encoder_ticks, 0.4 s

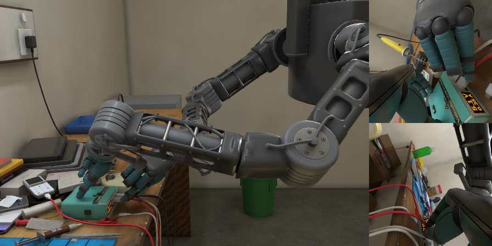R joints 58 4 -86 81 -11 -46 39, 599 200 795, 74 2 -67, 36 84 42, 0, tips 16 38 124, 17 54 126, 6 44 72, -10 41 66. L joints 48 29 -33 71 83 -69 -100, 688 172 817, 55 -17 -81, 23 97 -5, 55, tips 15 -12 124, 21 -82 125, 4 -82 125, -12 -82 122. Torso joints 224. Camera 599 1006 1133, -16 -96 -22, -98 17 -3
2711,2088,1066,2968,1917,1529,2488,0,16,38,124,17,54,126,6,44,72,-10,41,66,2591,2373,1671,2857,2995,1258,914,55,15,-12,124,21,-82,125,4,-82,125,-12,-82,122,224

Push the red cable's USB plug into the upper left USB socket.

2711,2089,1066,2966,1916,1527,2488,6,15,33,123,14,65,124,6,44,74,-10,41,66,2572,2373,1650,2852,2973,1259,910,56,21,-10,125,33,-79,126,4,-82,125,-12,-82,122,222
